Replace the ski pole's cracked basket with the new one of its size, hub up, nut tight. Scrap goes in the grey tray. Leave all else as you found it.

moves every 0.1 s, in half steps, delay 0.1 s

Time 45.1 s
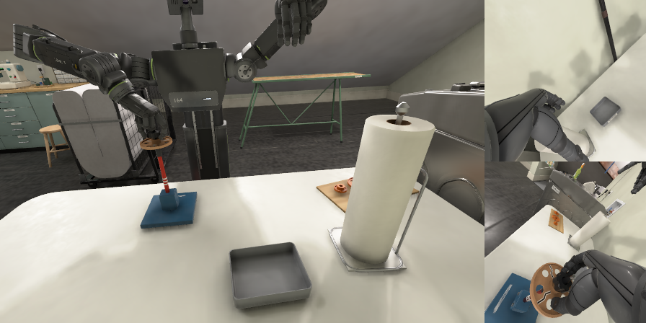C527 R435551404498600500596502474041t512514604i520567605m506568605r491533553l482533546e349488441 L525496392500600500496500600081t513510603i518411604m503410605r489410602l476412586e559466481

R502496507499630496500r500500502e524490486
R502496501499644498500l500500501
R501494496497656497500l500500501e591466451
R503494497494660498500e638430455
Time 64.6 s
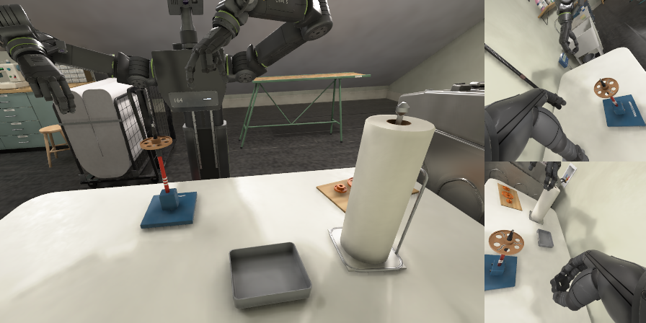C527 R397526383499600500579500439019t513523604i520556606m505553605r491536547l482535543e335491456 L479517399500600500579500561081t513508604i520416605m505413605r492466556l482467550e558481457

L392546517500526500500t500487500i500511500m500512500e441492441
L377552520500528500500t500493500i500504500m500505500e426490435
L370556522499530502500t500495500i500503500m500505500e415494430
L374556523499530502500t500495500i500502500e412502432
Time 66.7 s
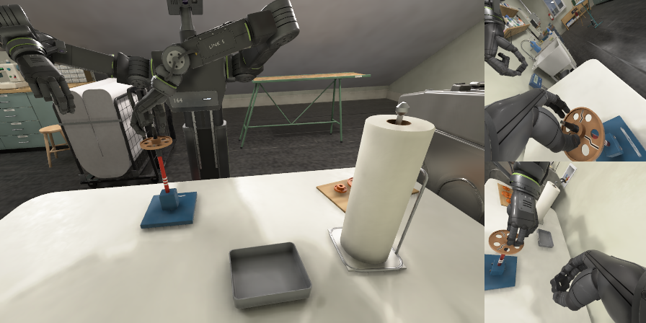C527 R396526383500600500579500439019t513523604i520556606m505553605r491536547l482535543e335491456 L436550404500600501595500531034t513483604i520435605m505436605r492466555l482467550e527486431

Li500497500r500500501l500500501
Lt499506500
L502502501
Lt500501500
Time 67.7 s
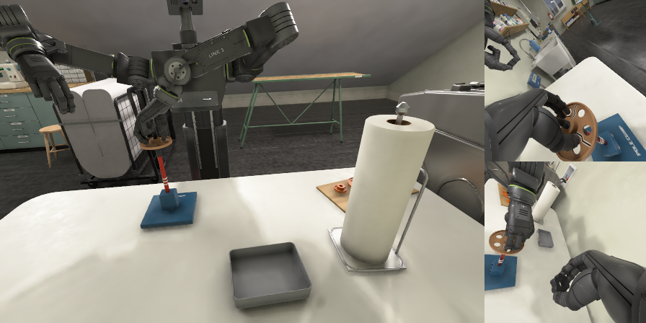C527 R396526383500600500579500439019t513523604i520556606m505553605r491536547l482535543e335492456 L436555404500600500595500531033t513483604i520438605m505438605r492466555l482467550e526487430

Lt500496500i500504500m500505500
Lt500496500i500504500m500505500
Lt500496500i500504500m500505500
Lt500501500i500504500m500505500
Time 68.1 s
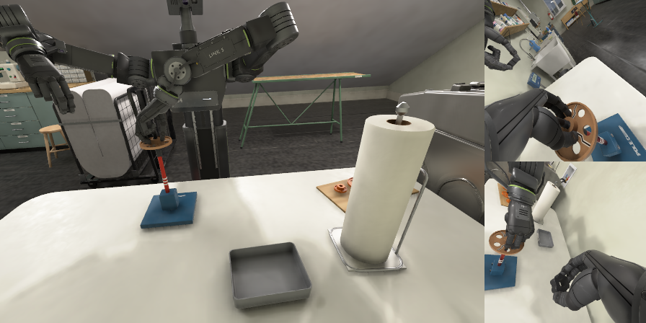C527 R396526383500600500579500439019t513523604i520556606m505553605r491536547l482535543e335492456 L436555404500600500595500531023t513479605i520443605m505444605r492466555l482467550e526487430

Li500504500m500505500
Li500504500m500499500
Li500504500m500499500
Li500504500
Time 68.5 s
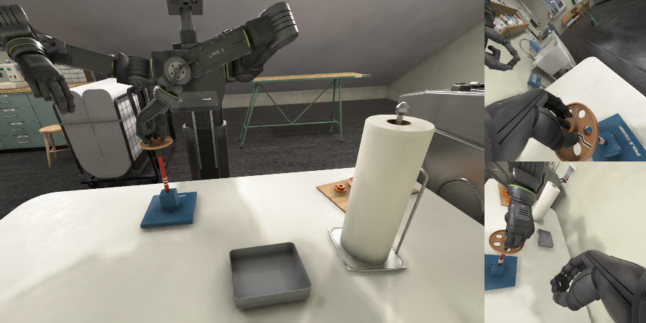C527 R396526383500600500579500439019t513523604i520556606m505553605r491536547l482535543e335492456 L436555404500600500595500531022t513481605i520447605m505446605r492466555l482467550e526487430

hold
Lt500494499i500501499m500503499
Lt500491499i500502499m500504499r500500498l501500498
hold
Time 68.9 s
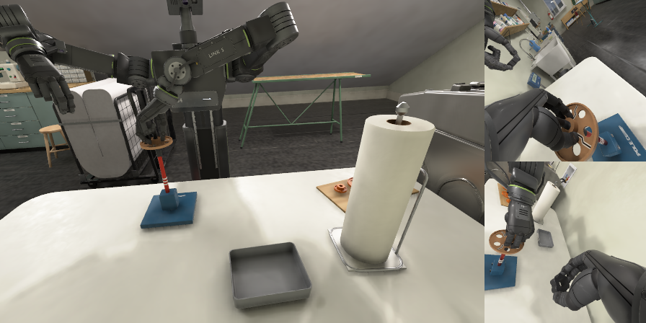C527 R396526383500600500579500439019t513523604i520556606m505553605r491536547l482535543e335492456 L436555404500600500595500531020t513480604i520449605m505446605r492466555l482467550e526487430

L501496502t501492499i499504499m500504499r500500497
L501476502498500501500t501491498i499505498m500505498l500500498
L501454502t501490497i499506498r500500498
L501436502m499505498r500500498l500500498
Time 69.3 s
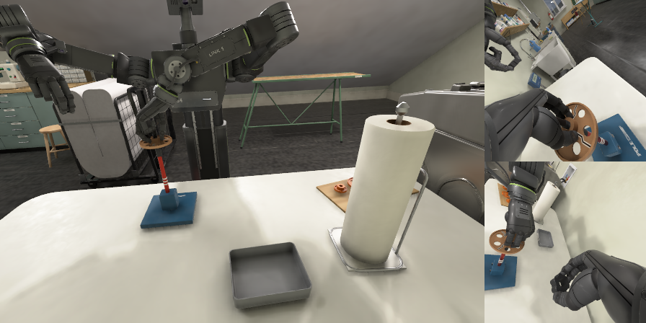C527 R396526383500600500579500439019t513523604i520556606m505553605r491536547l482535543e335492456 L436553404500600500595500531019t513479605i520449605m506447605r492466553l482467548e527487430

L501428502r500500498l501499498e507478512
L503426503r500500498e507474514
L507424506500498500500
L517416515500492500500r500500498l500500498
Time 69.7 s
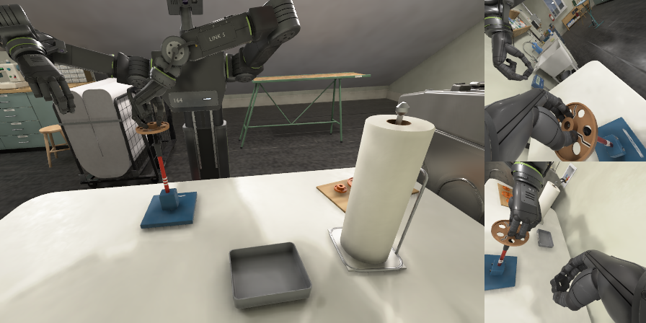C527 R396526383500600500579500439019t513523604i520556606m505553605r491536547l482535543e335491456 L436542404500600499595501531018t513479604i520449605m505447605r492467550l483466545e528483432

L530410526500484500500
L550398540500476500500e545442559
L567390553500470500500t501488497m500506497r499499499l500499499e557438575
L579386560500468500500t501487497i499507498e568444588
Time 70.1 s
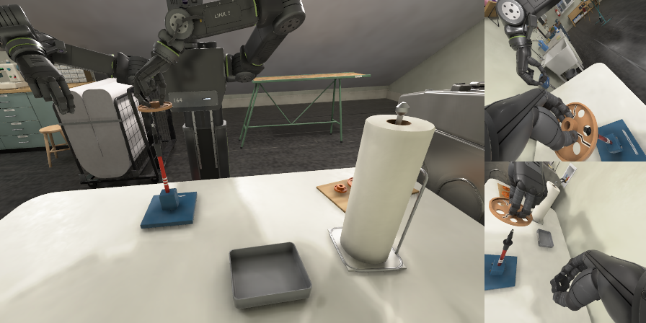C527 R396526383500600500579500439019t513523604i520556606m505553605r491536547l482535543e335491456 L441527408500600499592501540018t513479604i520449605m505447605r492467549l482466544e533476438

L593392557500466500500t501485496i498507498m500507497e575458592
L609424533502464499500r500499499l500499499e582484583
L622464499502464499500e581510569
L618516460502464499500r500499499
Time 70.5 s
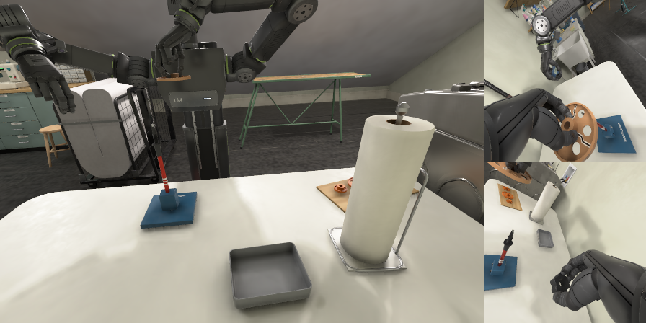C527 R396526383500600500579500439019t513523604i520556606m505553605r491536547l482535543e335491456 L456511415499600499583501556018t513478604i519449605m505447605r491465548l482465543e545469453

L606556433501466498500
L588586415501464498500
L576600408501464498500
L566608406500464500500e508536475
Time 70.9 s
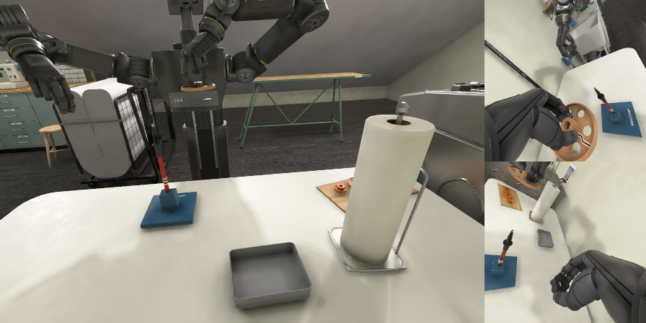C527 R397526383499600500579500439019t513523604i520556606m505553605r491536547l482535543e335491456 L472520405500600500570501571018t513478604i519449605m505447605r492465547l482465542e555474458

L562612406500464500500e500534469
L560614406498464499500e493534463
L558614404499464498500e485538455
L558614404499466498500e488556449
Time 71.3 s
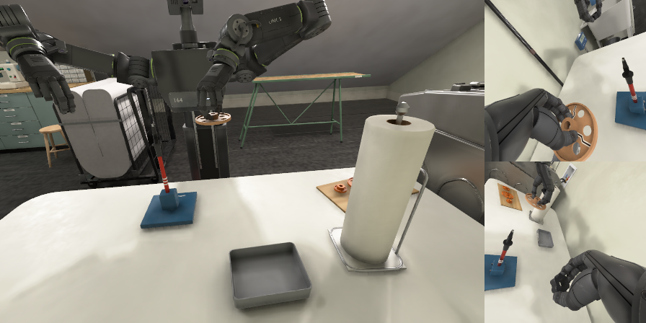C527 R396526383499600500579500439019t513523604i520556606m505553605r491536547l482535543e335491456 L482537389499600500555500584018t513478604i519449605m505447605r492465547l482465542e556480453

L558614404499466498500e487566447
L558616404498464499500t500486497r500499500e484568448
L558616404496464499500e477568446
L558616404496464499500e476580448
